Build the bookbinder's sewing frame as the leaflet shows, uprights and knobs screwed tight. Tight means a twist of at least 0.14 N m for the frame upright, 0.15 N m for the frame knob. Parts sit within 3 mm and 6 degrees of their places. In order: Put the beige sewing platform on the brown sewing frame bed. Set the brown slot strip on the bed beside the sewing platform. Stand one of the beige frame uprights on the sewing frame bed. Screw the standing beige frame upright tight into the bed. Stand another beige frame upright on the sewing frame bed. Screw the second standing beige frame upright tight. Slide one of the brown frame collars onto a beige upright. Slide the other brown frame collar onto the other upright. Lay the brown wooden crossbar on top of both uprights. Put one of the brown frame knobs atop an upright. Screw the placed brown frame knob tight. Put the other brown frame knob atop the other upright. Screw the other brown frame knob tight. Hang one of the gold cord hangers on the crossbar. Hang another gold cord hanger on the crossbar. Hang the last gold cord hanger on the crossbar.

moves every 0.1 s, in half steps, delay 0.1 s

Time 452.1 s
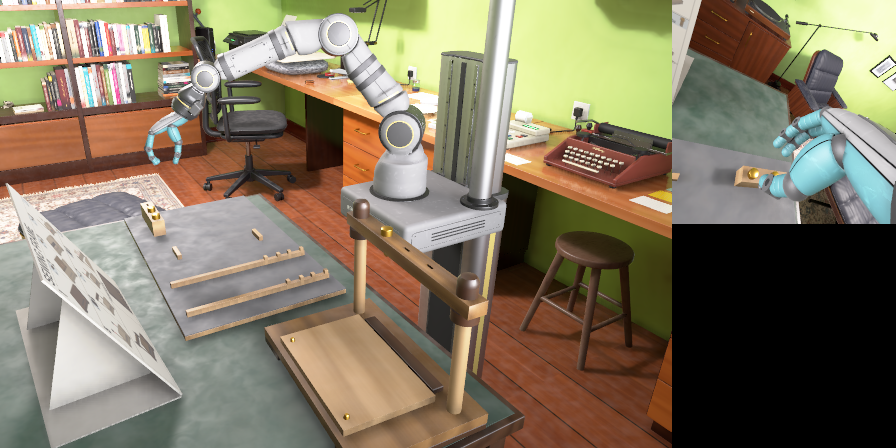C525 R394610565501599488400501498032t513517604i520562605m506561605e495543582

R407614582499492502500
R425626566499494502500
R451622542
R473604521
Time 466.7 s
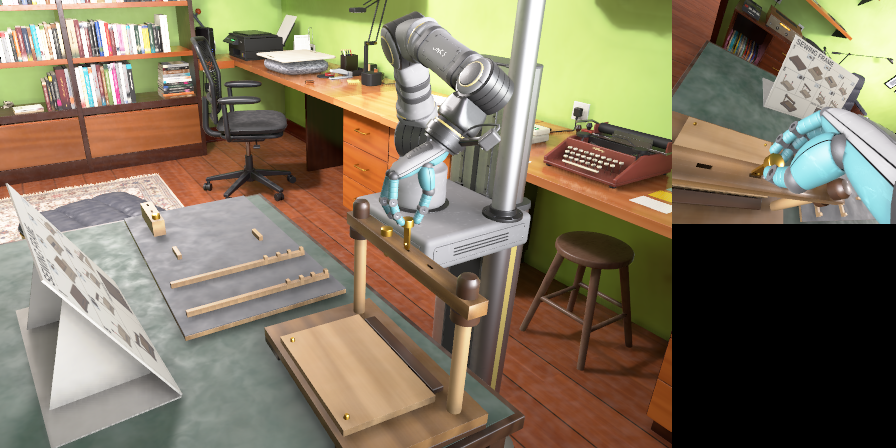C525 R525589440502599487400501498013t513527604i520551606m506553605e532536525

R499504502
R497506501
R497508501
R497510501
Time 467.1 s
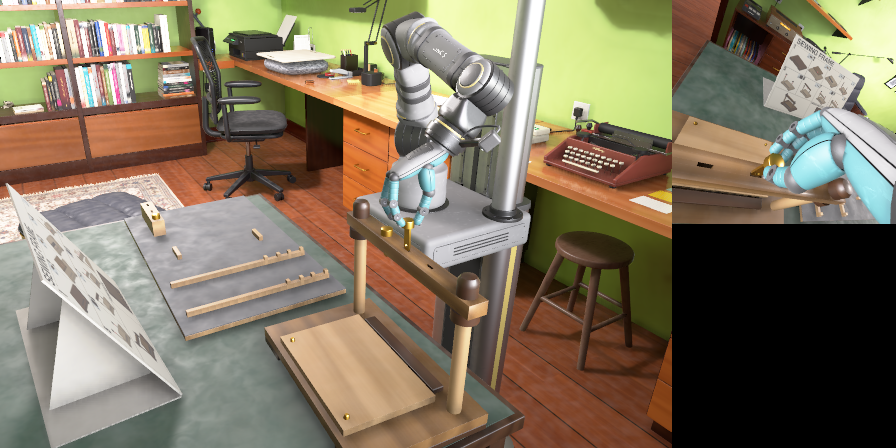C525 R525590439501599487400501498013t513527604i520551606m506553605e532536525

hold
hold
hold
R497500501504496502500
R499492502507492505500
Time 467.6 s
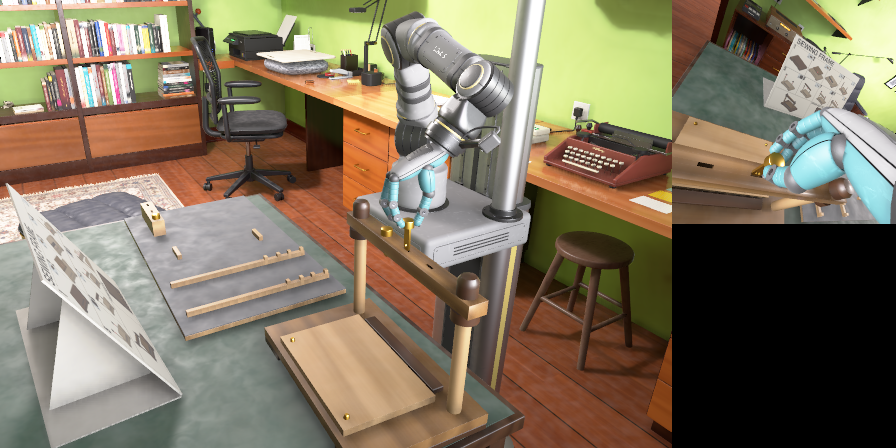C525 R525590440501599487400501498013t514527604i520552606m506552605e532536525

R499490502
hold
R499496502
R497500501
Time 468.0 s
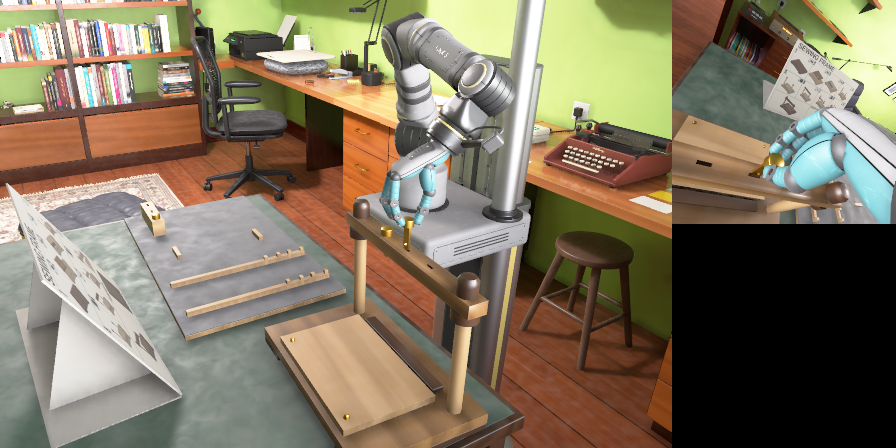C525 R525590440499599490400499495013t514527604i520552606m506553605e532536525

R497504501t500512496
R497506501
R497508503
R498510504
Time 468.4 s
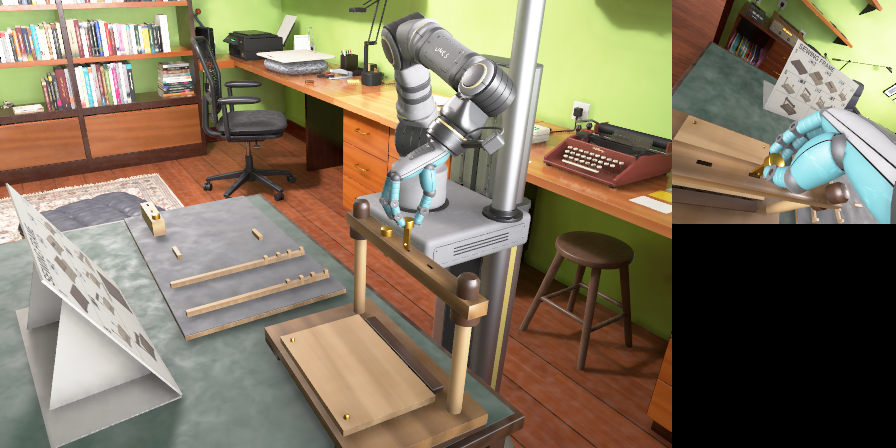C525 R525590440499599490400499495013t513527604i520552606m506553605e532536524

hold
hold
R497506501
hold
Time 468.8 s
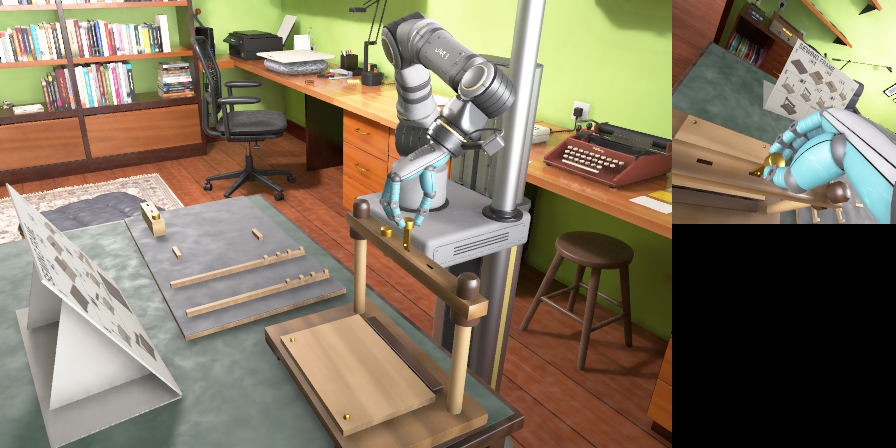C525 R525591440499599489400499495013t513527604i520552606m506553605e532536525

hold
R497500501503502499500
R497492501505504498500
hold
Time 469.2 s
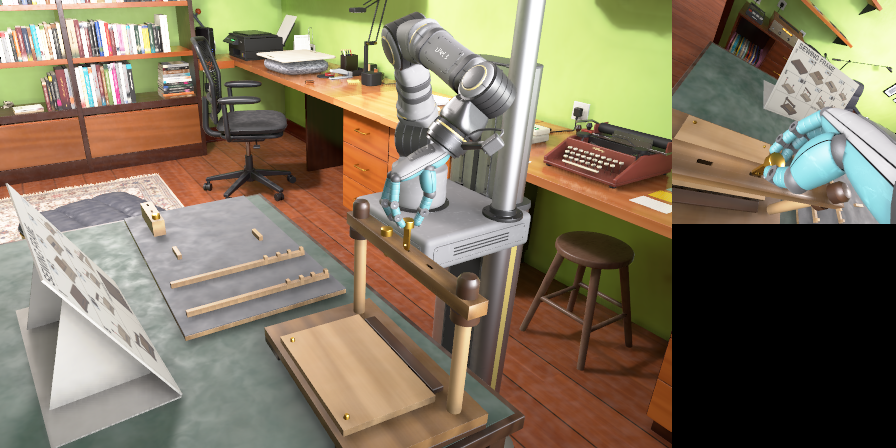C525 R525590440499599490400499495013t513527604i520552606m506553605e532536524

R497492501503504499500
R497496501
R499500502
R497504501
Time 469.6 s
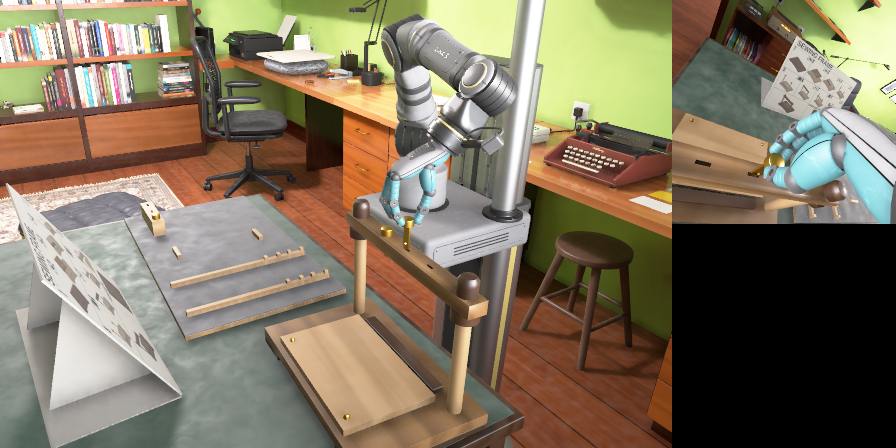C525 R525590440500600492400499497013t513527604i520552606m506553605e532537523

R499506502
R497508501
R497508501e493504497
R497506501
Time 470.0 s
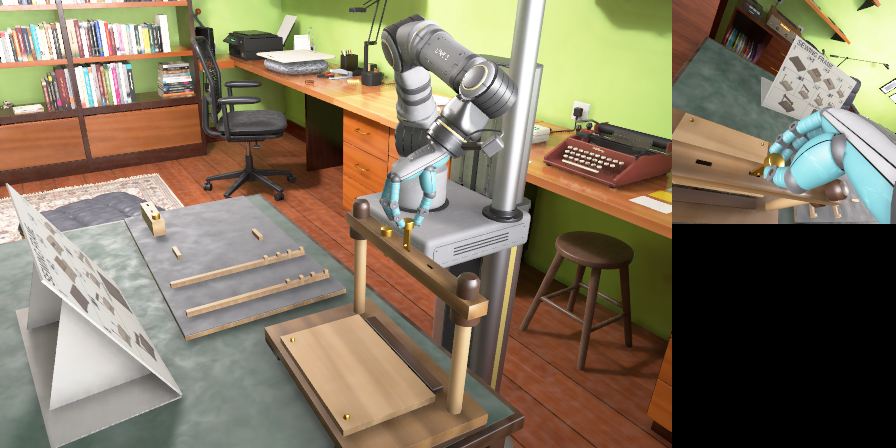C525 R525591440500600492400499497013t513527604i520552606m506553605e532537523

hold
hold
hold
hold
hold
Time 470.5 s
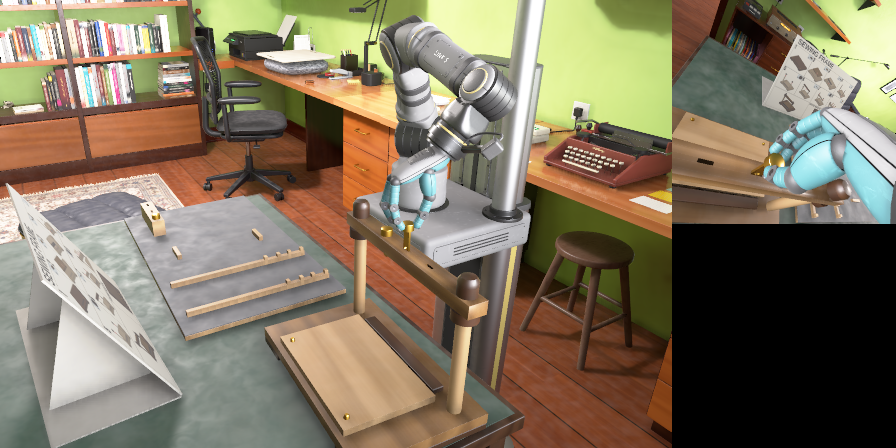C525 R525591439500600492400499497013t513527604i520552606m506553605e531538523

hold
hold
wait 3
R498516504
R498532504
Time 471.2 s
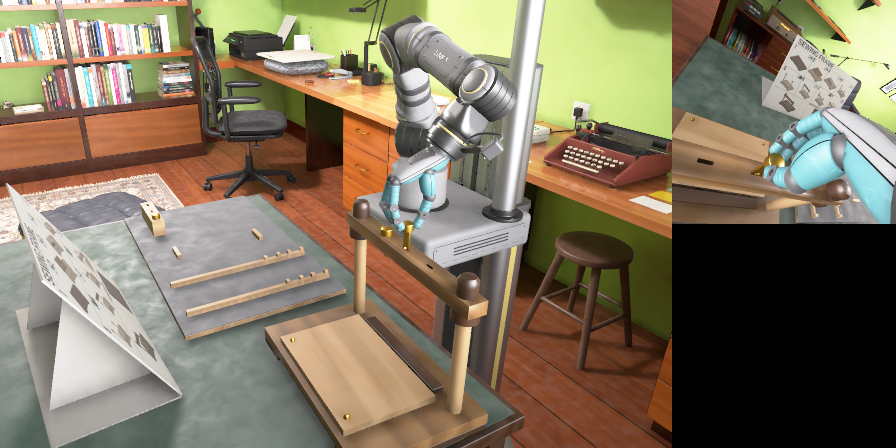C525 R525592439500600492400499497013t513527604i520552606m506553605e531538523

R498548504
R497550501t501509497i499495498m500496498
R497538501t500503499i500498499m500498499
Rt500499500i500501500m500501500
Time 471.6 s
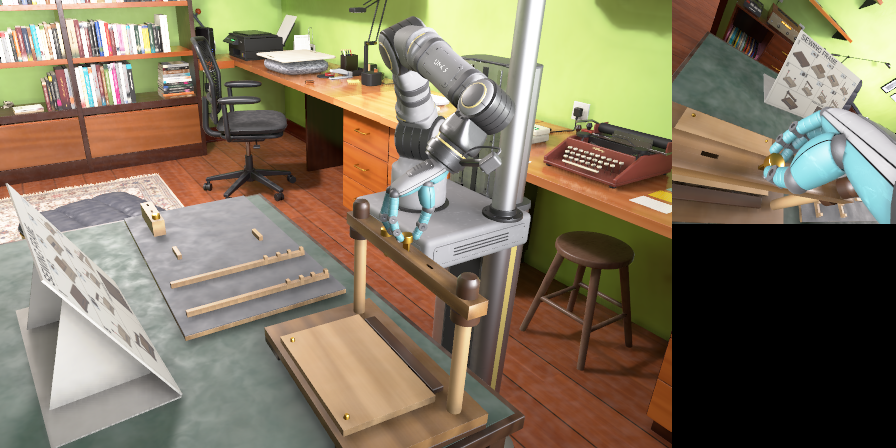C525 R525598440500600492400499497013t513527604i520552605m506553605e530538522

Rt500499500i500502500
R499502502t500499500i500502500m500502500
Rt500498500i500503500m500503500
Rt500494500i500507500m500506500
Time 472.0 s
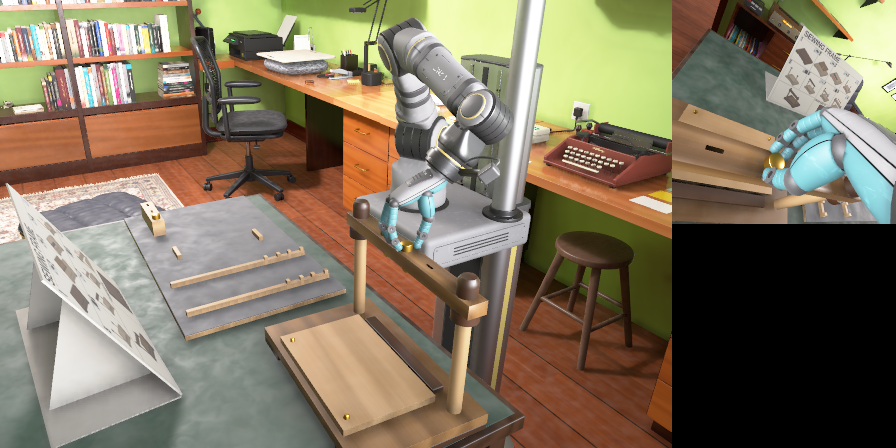C525 R525600440500600492400499497018t513524604i520554605m506555605e530539521

Rt500492500i500508500m500508500
Rt500494500m499508500
Rm499506500
Rm499504500
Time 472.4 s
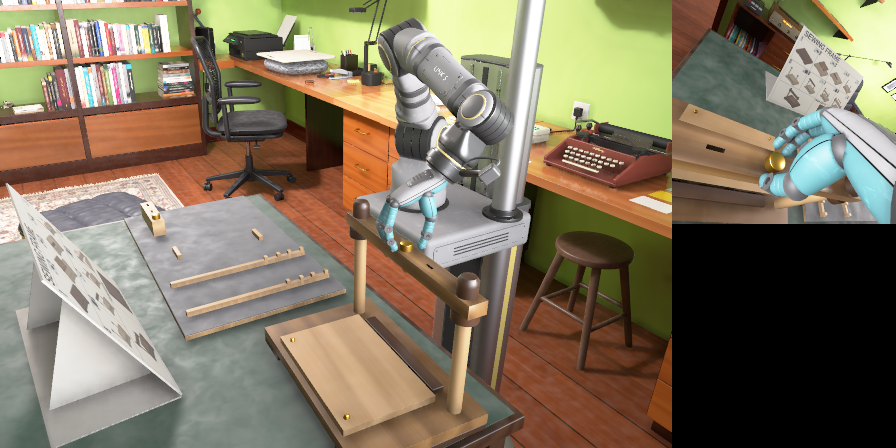C525 R526600440500600492400499497033t513517604i520562605m505563605e530539521

Rm500503501
Rm500500501
Rm500497500
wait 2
R494470504
R486446511m501498500
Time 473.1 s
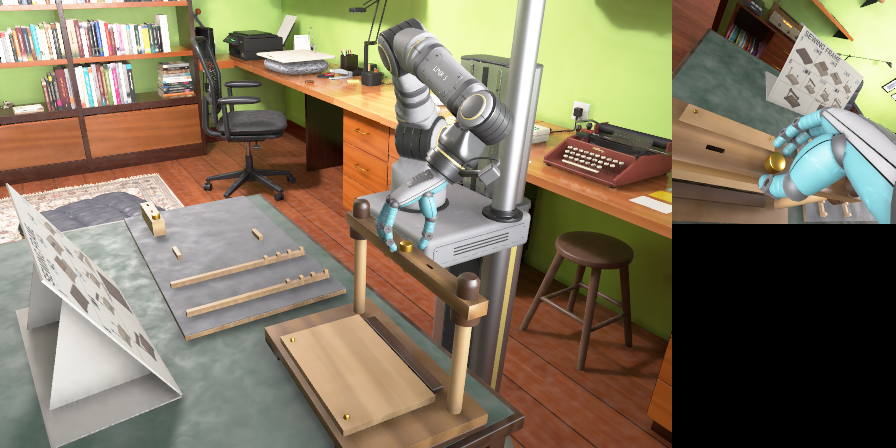C525 R525600440500600492400499497033t513517604i520562605m505563605e530539521

R455434542
R419442574m500499500
R390460602
R372476616500498500500
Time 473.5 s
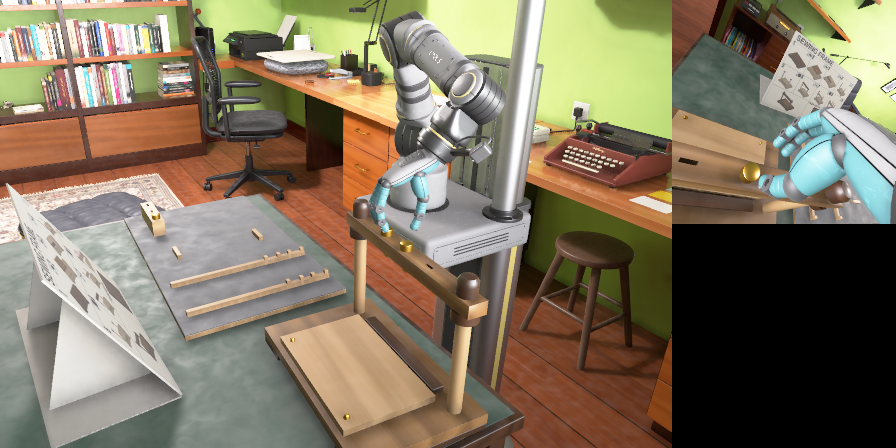C525 R519592446500600491400500497032t513517604i520562605m506561605e532532533

R365492622
R365500624
R362506625
R362508625
